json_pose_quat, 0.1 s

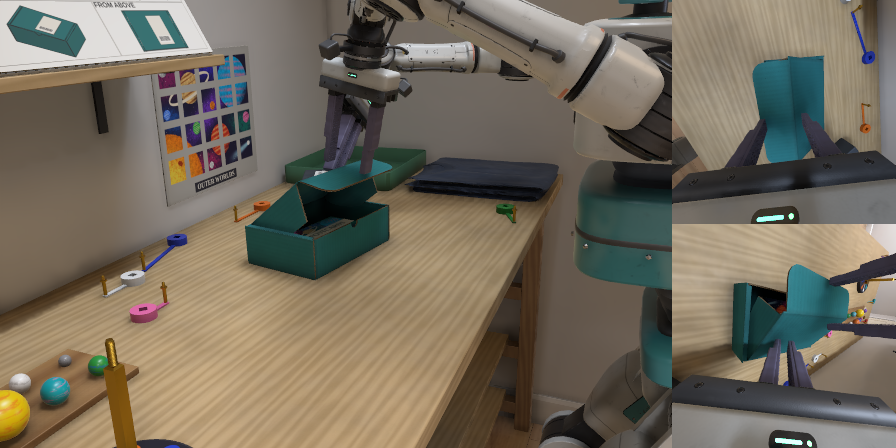R 597 -92 945, 11 64 -76, 14 75 65, 13. L 525 -4 984, 20 -3 -98, 97 -14 20, 65. Base. Camera 65 983 1216, 42 -85 -31, -90 -43 -4
{"right": {"position": [0.597, -0.092, 0.945], "rotation": [0.028, 0.083, 0.935, 0.343], "gripper": 0.013}, "left": {"position": [0.525, -0.004, 0.984], "rotation": [0.077, 0.753, 0.650, 0.066], "gripper": 0.065}, "base": [0.000, 0.000, 0.000]}

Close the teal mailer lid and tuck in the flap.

{"right": {"position": [0.597, -0.092, 0.944], "rotation": [0.027, 0.082, 0.935, 0.343]}, "left": {"position": [0.537, -0.003, 0.985], "rotation": [0.081, 0.766, 0.634, 0.062]}}
